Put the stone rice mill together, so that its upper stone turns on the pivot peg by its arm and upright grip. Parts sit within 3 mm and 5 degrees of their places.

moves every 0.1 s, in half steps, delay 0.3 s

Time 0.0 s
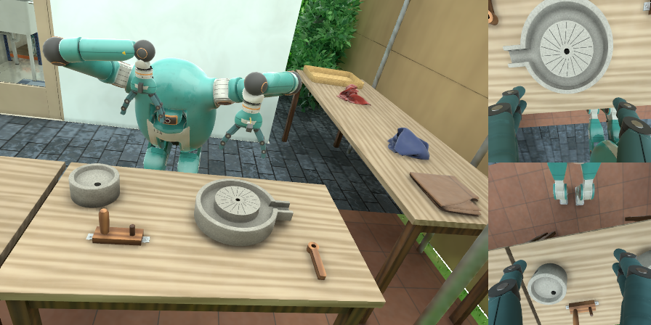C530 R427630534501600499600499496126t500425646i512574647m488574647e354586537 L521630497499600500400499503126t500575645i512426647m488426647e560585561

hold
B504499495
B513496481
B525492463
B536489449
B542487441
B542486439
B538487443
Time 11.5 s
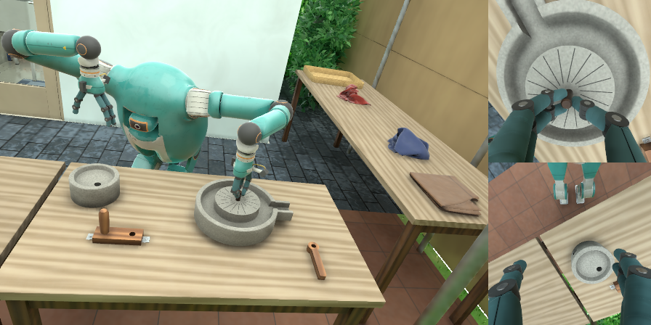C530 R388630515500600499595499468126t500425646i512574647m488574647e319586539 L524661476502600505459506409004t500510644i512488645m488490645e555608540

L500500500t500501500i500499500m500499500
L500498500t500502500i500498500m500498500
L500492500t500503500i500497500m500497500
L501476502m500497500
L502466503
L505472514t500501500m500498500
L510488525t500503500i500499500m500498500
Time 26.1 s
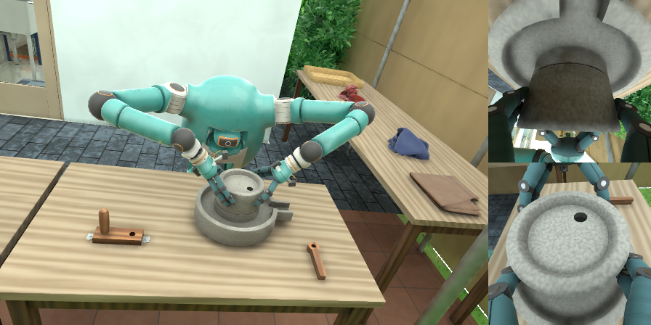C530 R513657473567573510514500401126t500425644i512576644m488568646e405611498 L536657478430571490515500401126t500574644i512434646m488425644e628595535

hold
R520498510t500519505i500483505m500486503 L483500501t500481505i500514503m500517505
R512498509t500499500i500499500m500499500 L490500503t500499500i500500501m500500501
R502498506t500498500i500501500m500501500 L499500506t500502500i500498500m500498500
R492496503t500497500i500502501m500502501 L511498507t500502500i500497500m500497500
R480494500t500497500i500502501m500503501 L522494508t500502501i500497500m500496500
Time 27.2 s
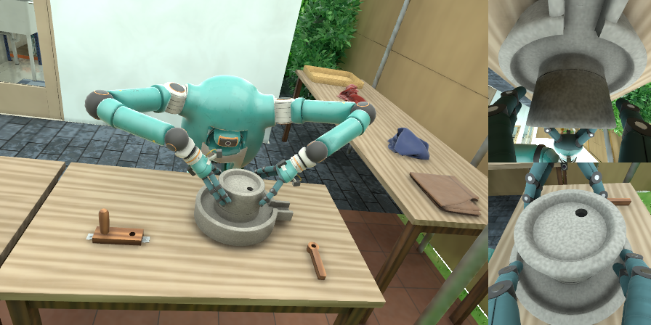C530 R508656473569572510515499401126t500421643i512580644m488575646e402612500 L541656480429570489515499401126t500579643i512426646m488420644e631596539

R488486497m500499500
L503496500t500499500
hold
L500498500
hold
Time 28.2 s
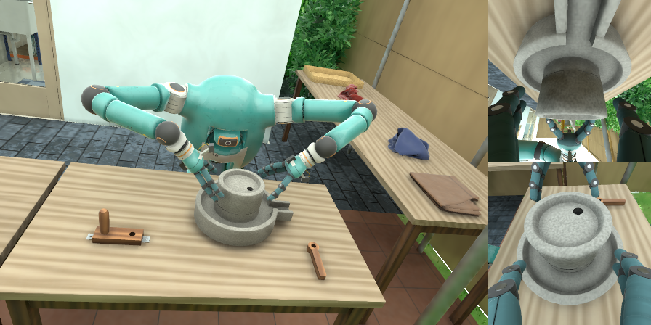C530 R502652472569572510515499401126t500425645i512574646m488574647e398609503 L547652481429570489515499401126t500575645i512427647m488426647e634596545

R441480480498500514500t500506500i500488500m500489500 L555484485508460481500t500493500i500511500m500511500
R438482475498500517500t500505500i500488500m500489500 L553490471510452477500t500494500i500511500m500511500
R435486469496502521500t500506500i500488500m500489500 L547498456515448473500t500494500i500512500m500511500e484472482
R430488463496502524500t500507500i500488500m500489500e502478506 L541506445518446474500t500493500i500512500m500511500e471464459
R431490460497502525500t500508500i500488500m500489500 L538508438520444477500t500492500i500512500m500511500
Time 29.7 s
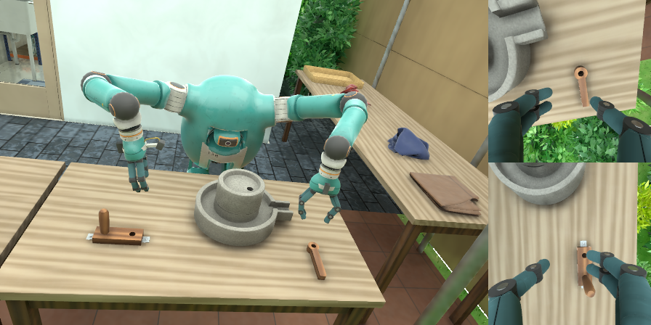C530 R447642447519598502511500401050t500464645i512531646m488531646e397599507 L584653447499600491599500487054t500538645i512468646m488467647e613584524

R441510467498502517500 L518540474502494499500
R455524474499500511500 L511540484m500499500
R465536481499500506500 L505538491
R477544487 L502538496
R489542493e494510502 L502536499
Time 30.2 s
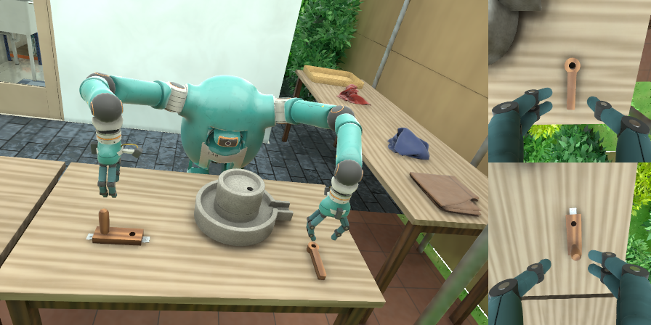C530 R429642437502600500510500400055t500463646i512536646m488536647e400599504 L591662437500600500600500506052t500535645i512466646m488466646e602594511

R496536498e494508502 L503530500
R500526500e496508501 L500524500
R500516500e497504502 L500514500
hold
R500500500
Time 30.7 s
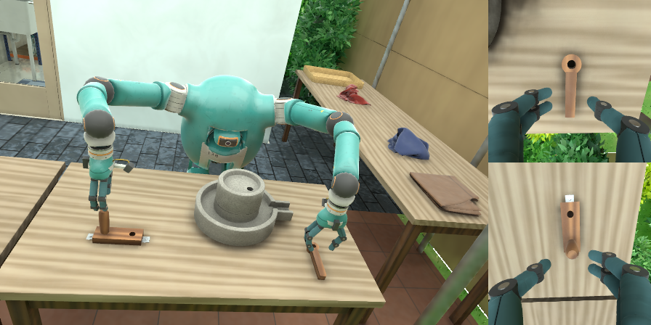C530 R425653435500600500510500400056t500463645i512536646m488536647e399602504 L591672436500600500600500506052t500535645i512466646m488466646e602599509

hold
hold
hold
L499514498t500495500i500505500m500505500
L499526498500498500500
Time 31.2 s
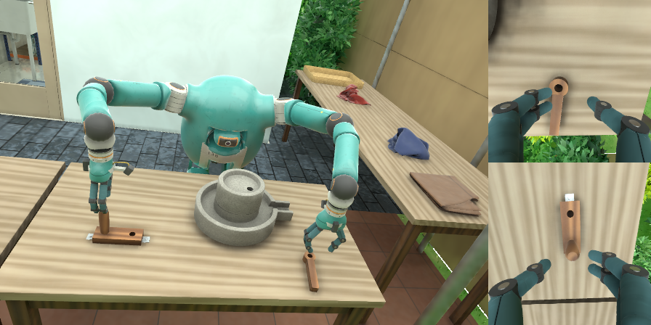C530 R425654435500600500510500400056t500463645i512536646m488536647e399603504 L591673436500600500600500506052t500535645i512466646m488466646e602600509

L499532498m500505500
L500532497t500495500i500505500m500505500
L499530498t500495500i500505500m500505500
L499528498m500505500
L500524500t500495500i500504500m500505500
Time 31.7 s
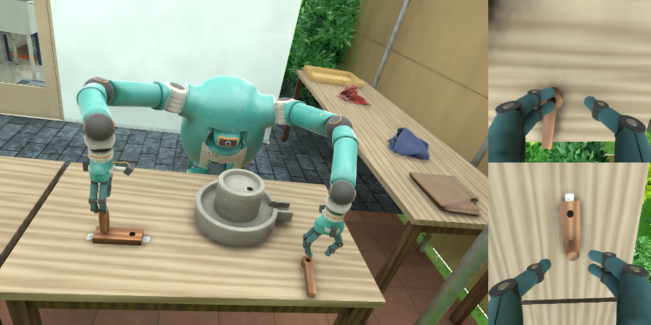C530 R425654435500600500510500400056t500463645i512536646m488536647e399603504 L591678436500600500600500506043t500531645i512470646m488471647e602602508

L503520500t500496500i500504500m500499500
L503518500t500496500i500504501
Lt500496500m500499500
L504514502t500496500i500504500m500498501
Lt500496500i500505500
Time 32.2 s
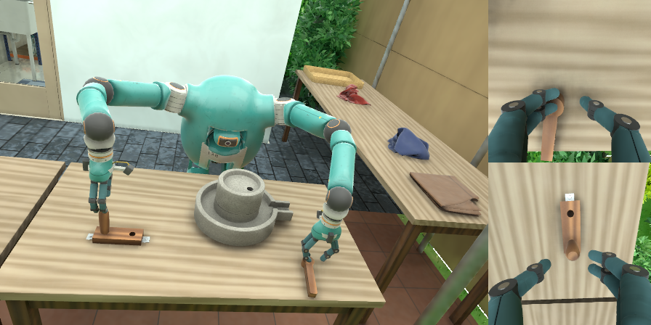C530 R425654435500600500510500400056t500463645i512536646m488536647e399603504 L590683435499600499600501506030t500523645i512477646m488475646e601605507

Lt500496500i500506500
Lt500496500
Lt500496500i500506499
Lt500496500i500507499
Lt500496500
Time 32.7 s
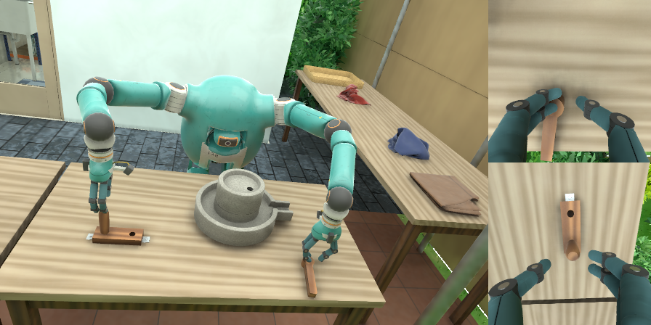C530 R425654435500600500510500400056t500463645i512536646m488536647e399603504 L590684435499600499600502506022t500517645i512481647m488475645e602605508

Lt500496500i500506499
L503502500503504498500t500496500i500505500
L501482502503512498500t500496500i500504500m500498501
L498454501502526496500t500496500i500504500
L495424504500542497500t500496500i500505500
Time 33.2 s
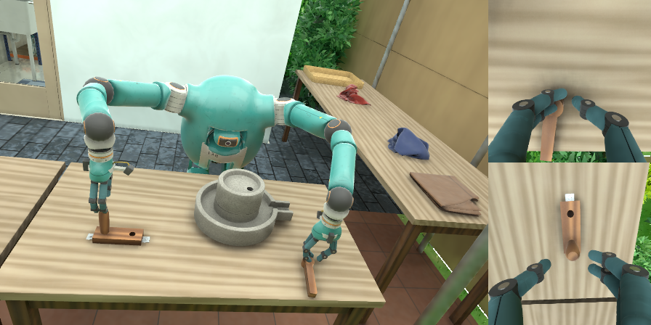C530 R425654435500600500510500400056t500463645i512536646m488536647e399603504 L591684435499600499600502506013t500511645i512489646m488474646e602606508

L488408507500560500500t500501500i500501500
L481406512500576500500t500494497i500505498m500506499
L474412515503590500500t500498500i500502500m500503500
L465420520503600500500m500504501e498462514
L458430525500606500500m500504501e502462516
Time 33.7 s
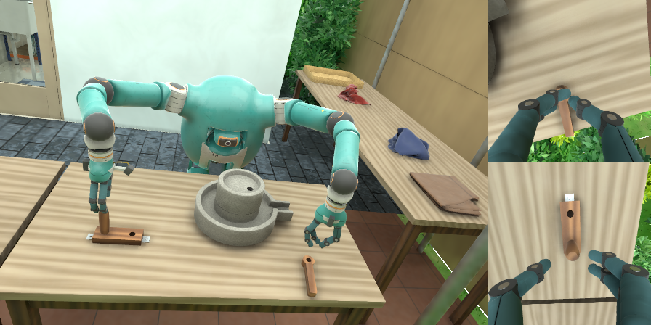C530 R425654435500600500510500400056t500463645i512536646m488536647e399603504 L589666437500600499594500467007t500507645i512494646m488473646e602599510

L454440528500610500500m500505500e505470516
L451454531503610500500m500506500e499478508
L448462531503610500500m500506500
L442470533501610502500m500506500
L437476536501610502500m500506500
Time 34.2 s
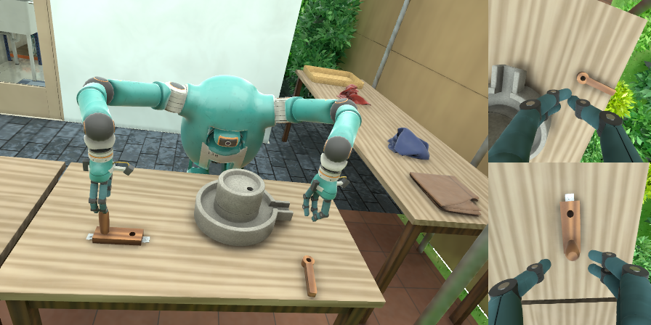C530 R425654435500600500510500400056t500463645i512536646m488536647e399603504 L578646443499600499525500403001t500505645i512495647m488480647e603589514

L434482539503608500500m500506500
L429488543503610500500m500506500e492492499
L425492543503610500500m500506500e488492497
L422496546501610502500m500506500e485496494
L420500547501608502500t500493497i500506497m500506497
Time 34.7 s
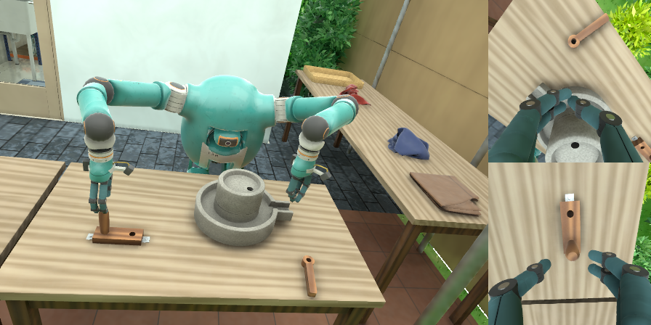C530 R425654435500600500510500400056t500463645i512536646m488536647e399603504 L561639454500600501429500430000t500505645i512495647m488489647e603586516

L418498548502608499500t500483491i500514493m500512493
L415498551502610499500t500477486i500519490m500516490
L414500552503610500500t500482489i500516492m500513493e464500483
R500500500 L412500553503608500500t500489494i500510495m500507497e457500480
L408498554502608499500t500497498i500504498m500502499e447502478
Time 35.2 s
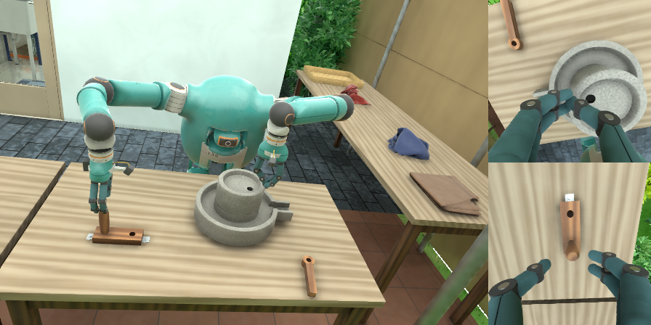C530 R425654435500600500510500400056t500463645i512536646m488536647e399603504 L539638467501600501404501527000t500502644i512497646m488496645e598585513

L405500557502608499500t500502500i500500501m500497501e443504479
L401500559503604500500t500502500e436506479
L400498560501596502500i500501500e428502483
L400500560500588500500i500501499e421502486
L403504558500578500500e419504490
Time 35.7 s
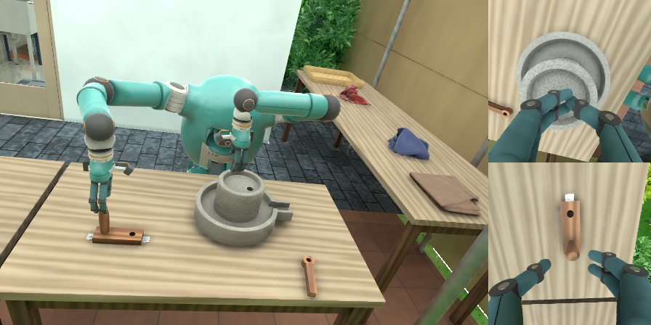C530 R425654435500600500510500400056t500463645i512536646m488536647e399602504 L514638482503600500474500597000t500503644i512496646m488495645e585585508

L409510553500566500500
L429524543500546500500
L461544525500522500500m500501500
L485554509
L498554501
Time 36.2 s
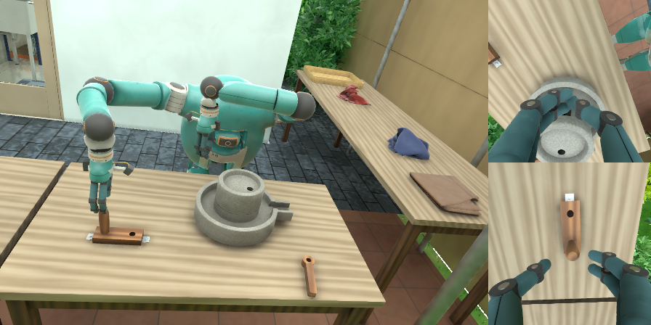C530 R425654435500600500510500400056t500463645i512536646m488536647e399603504 L488640498502600498547500588000t500504644i512496646m488494646e563586504

L502548499
L502540499
L502528499
L502514499
hold
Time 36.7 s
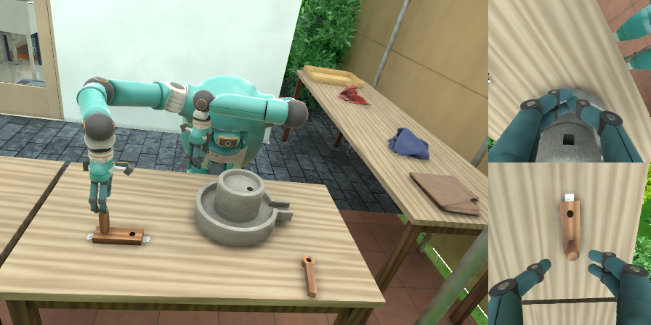C530 R425654435500600500510500400056t500463645i512536646m488536647e399603504 L485653500502600498551500586000t500504644i512496646m488494646e558593502

hold
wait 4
L503470498500486500500t500503500i500497500m500498500e502474509
L509440493500468500500t500515502i500485502m500488502
L521422484500446500500t500525502i500475502m500476502
L532420475500426500500t500528501i500473501m500477501
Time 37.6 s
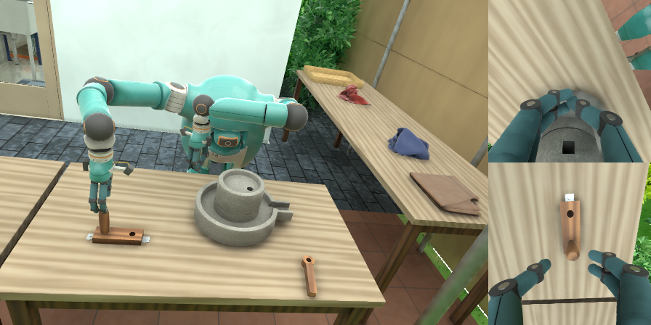C530 R425654435500600500510500400056t500463645i512536646m488536647e399603504 L485655500502600499550500587000t500504644i512496646m488494646e559595501

L546434462500410500500i500481499m500482499
L560456450500398500500e544466517
L570480443502394499500e549476515
L573494441502394499500e551488511
L574500442499394498500t500499500e549492510
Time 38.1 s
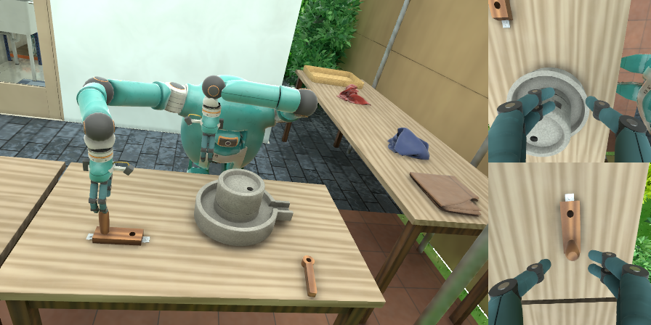C530 R425654435500600500510500400056t500463645i512536646m488536647e399603504 L494636493503600500486500599049t500534646i512468647m488469647e564584506

L571500445499394498500e544494511
L569500446500394500500i500501500e539494510
L568500447500394500500e533494510
L565502447500394500500e530496509
L565504450500394500500e527498509
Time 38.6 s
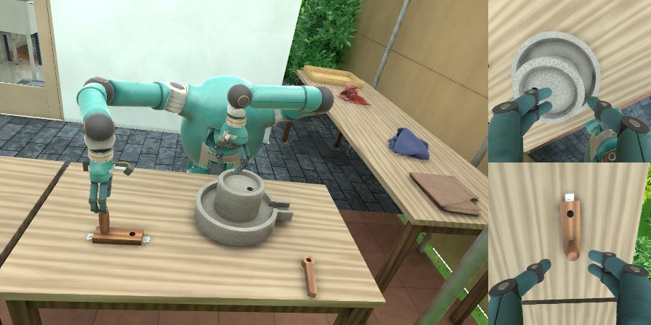C530 R425655435500600500510500400056t500463645i512536646m488536647e399603504 L513634477502600504409500540053t500535646i512465647m488466646e578580509

L564504452500394500500e526496510
L563508454500394500500e525500509
L562510452500394500500e523500510
L563516454500394500500e521502507
L563518454498394501500e522502508
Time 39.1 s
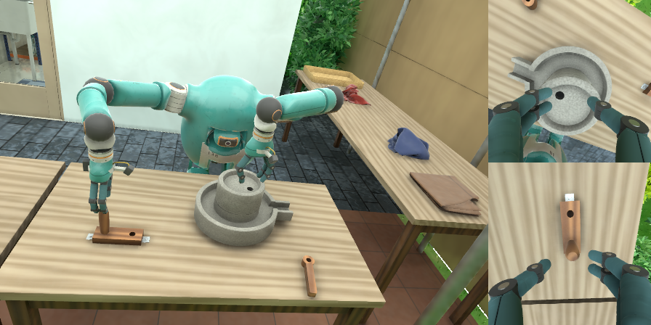C530 R425654435500600500510500400056t500463645i512536646m488536647e399603504 L531635463497600505417500444052t500535646i512466647m488466646e587579512

L564524455498394501500e518506504
L564528455498394501500e514508502
L567534456498394501500e513510500
L570540453498394501500e509514495
L572546452498394501500
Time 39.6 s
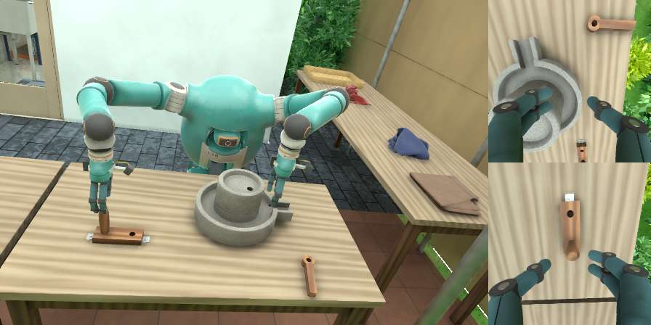C530 R425654435500600500510500400056t500463645i512536646m488536647e399603504 L549641450493600500505500400052t500535646i512466647m488466646e592580513

L576554451498398501500
L577558450497404500500
L578560447499414498500
L572560449499430498500
L552560452497454500500
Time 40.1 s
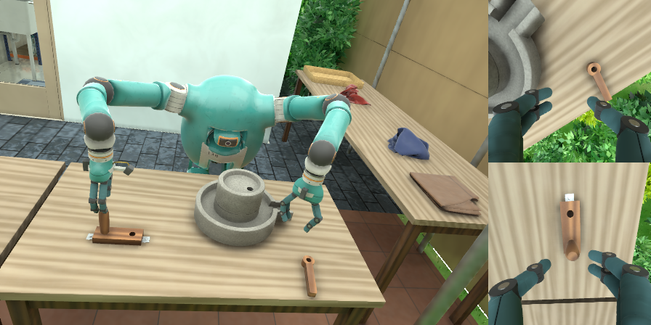C530 R425654435500600500510500400056t500463645i512536646m488536647e399603504 L569653436495600493586501449052t500535646i512466647m488466646e595585512

L531556458497476500500
L514548466
L503536475
L500518487499500498500
hold
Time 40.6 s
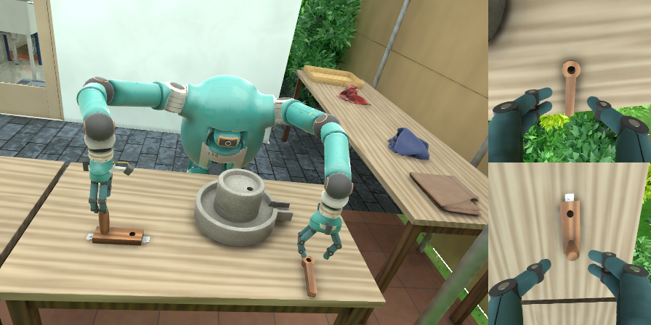C530 R425654435500600500510500400056t500463645i512536646m488536647e399603504 L583669423499600492600501495052t500535646i512466647m488466646e589601503

L500500500
hold
hold
hold
L500512500t500496500i500504500m500504500
L500526500t500495500i500505500m500505500
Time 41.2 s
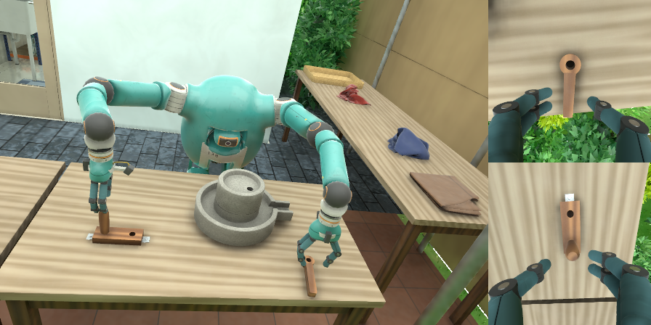C530 R425654435500600500510500400056t500463645i512536646m488536647e399603504 L583673421500600491600500495052t500535646i512466647m488466646e585608501

L499534498t500495500i500505500
L499532498t500495500i500505500m500505500
L500532500t500495500i500505500m500505500
L500528500t500495500i500505500m500505500
L500524500t500495500i500505500m500505500
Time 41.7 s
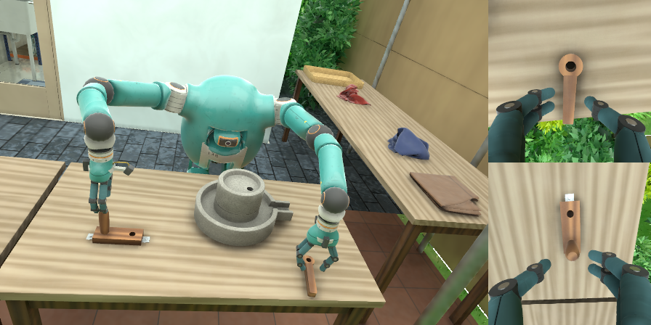C530 R425654435500600500510500400056t500463645i512536646m488536647e399603504 L583679421500600491600500495043t500530646i512471647m488470646e585610500

L500520500t500495500i500505500m500505500
Lt500495500i500505500m500505500
L500504500t500495500i500505500m500504500
L500502500t500495500i500505500m500505500
L500502500t500495500i500506500m500504500
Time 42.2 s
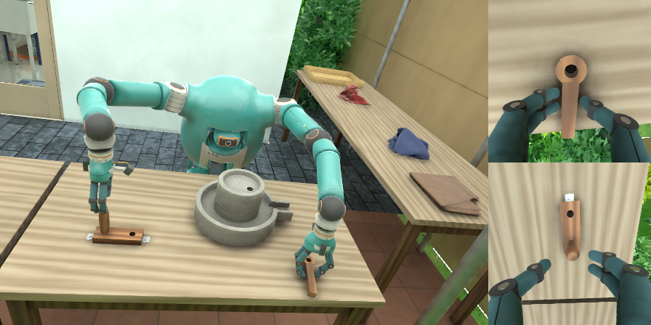C530 R425654435500600500510500400056t500463645i512536646m488536647e399603504 L583685421500600491600500495028t500523646i512478647m488478646e585614500

Lt500499500i500502500m500504500
Lt500498499i500502499m500501500
Lt500488495i500509496m500507497
Lt500478490i500517493m500515494
L500498500500502500500t500472486i500522491m500520492
L500482503500508500500m500520492
L499462506500514500500t500474487
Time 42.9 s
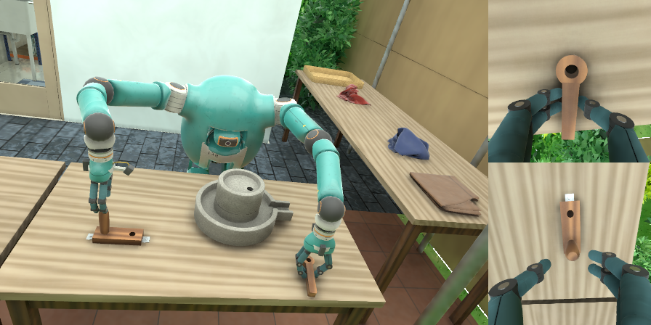C530 R425654435500600500510500400056t500463645i512536646m488536647e399603504 L583686421500600491600500495018t500518645i512483647m488483646e585614500

L494438512500528500500t500475487i500522491
L486422518501544502500
L469414529501560502500e520428522
L452418540502572499500
L443420547502580499500
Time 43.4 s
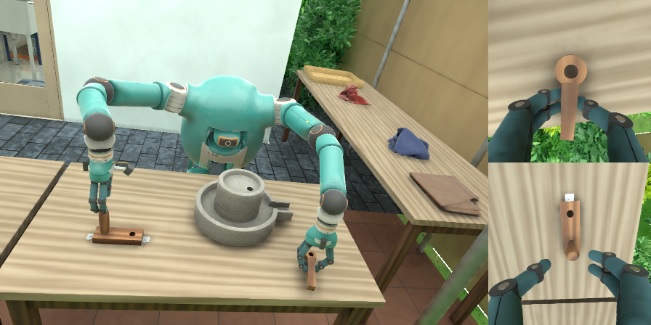C530 R425654435500600500510500400056t500463645i512536646m488536647e399603504 L583678422499600491598500483016t500516645i512483646m488483646e588608501

L436424548501588502500
L433426547501596502500
L434430549503602500500
L433436550503604500500
L433442547501606502500
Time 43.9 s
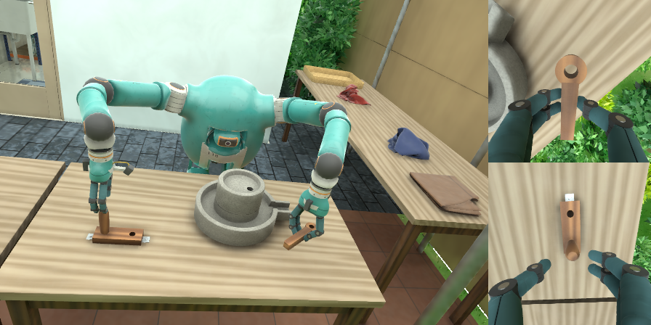C530 R425654435500600500510500400056t500463645i512536646m488536647e399603504 L569655433493600494564500423016t500516645i512483646m488483646e593590509

L434452546501606502500e484478505
L434458549503606500500
L431466551503606500500
L431474551503604500500
L429480553501606502500
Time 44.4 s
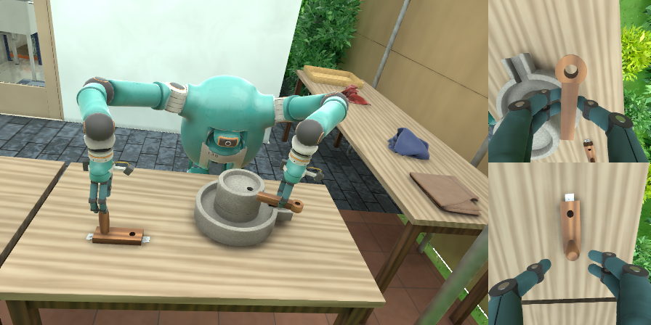C530 R425654435500600500510500400056t500463645i512536646m488536647e399603504 L551638447491600503470500405016t500516645i512483646m488483646e592583512

L428484554501606502500e470488498
L426490555502604499500
L423496557502606499500
L421500559503606500500
L421500561503606500500
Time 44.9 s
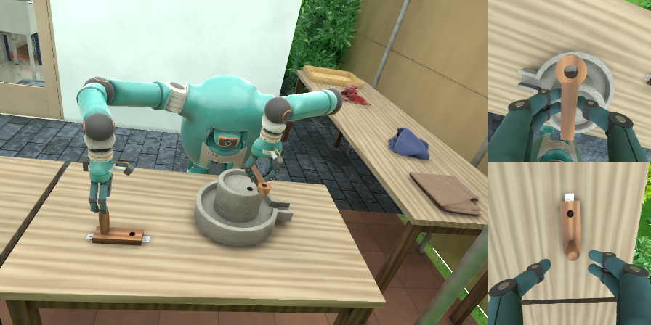C530 R425654435500600500510500400056t500463645i512536646m488536647e399603504 L532631462497600509403500475016t500516645i512483646m488483646e585580511

L418500564502606499500e451496495
L413500568502604499500e442494497
L412498569503602500500e439498497
L412502569503600500500e438502498
L416516565500596500500
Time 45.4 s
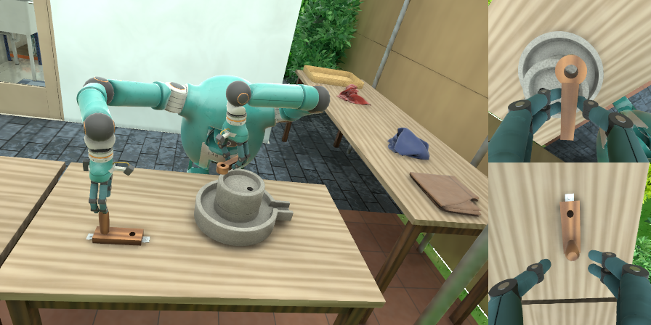C530 R425654435500600500510500400056t500463645i512536646m488536647e399603504 L511631479508599507428501569016t500516645i512483646m488483646e573579508

L426534561500590500500
L441558548500580500500
L459576532500564500500
L481582518503548500500
L496576508503532500500e499536486
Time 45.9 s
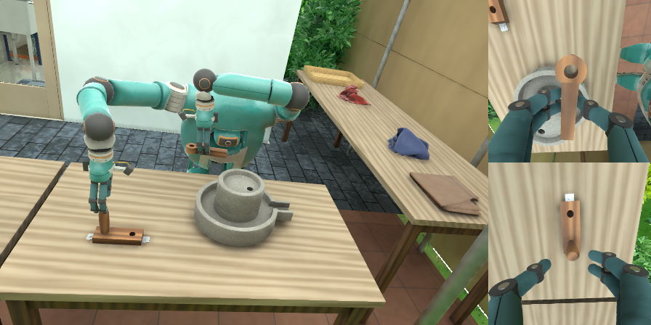C530 R425654435500600500510500400056t500463645i512536646m488536647e399602504 L488635497511599498513500599016t500516645i512483646m488483646e556581507

L510554497500516500500
L520530490
L515512491
hold
L500500500
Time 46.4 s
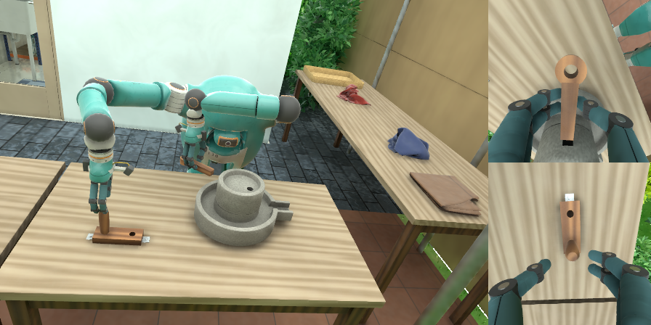C530 R425655435500600500510500400056t500463645i512536646m488536647e399603504 L483654501510599494551500586016t500516645i512483646m488483646e552591503

hold
L500500500
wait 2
L515502493501500504500m500521491
L529502488502498506500
L532502485
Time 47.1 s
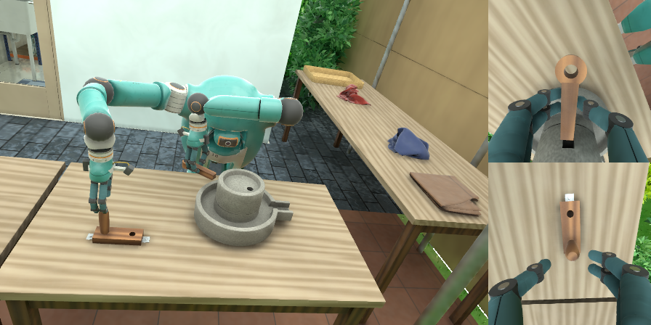C530 R425654435500600500510500400056t500463645i512536646m488536647e399603504 L485656500510599494551500586016t500516645i512483646m488483646e554592503

L524502489501498502500
L518500491
L514500492
L509500493
L503500498
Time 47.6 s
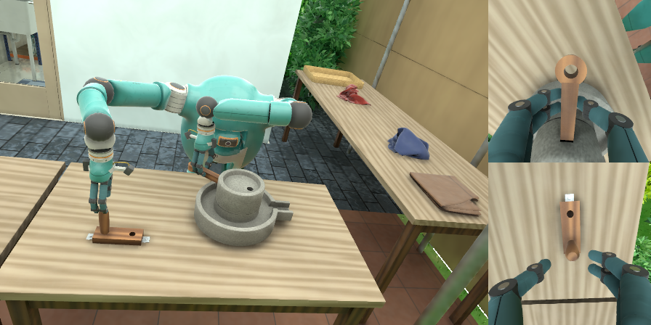C530 R425654435500600500510500400056t500463645i512536646m488536647e399603504 L491656497507600495550501587016t500516645i512483646m488483646e562593502

hold
hold
hold
L512500493
L525500486497500500500
L529500482
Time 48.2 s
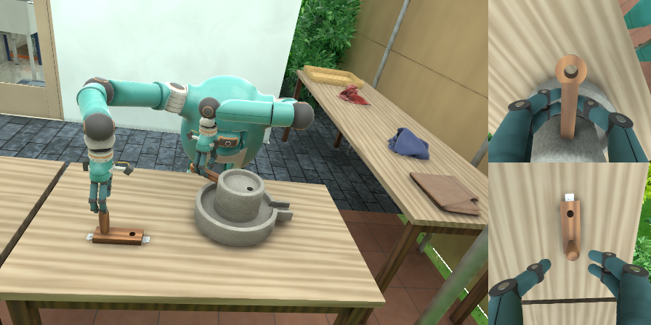C530 R425654435500600500510500400056t500463645i512536646m488536647e399603504 L493656496507600495550501587016t500516645i512483646m488483646e564593501

L528498483500500500500
L523500487
L514500492
L506500495
L504500495500498500500
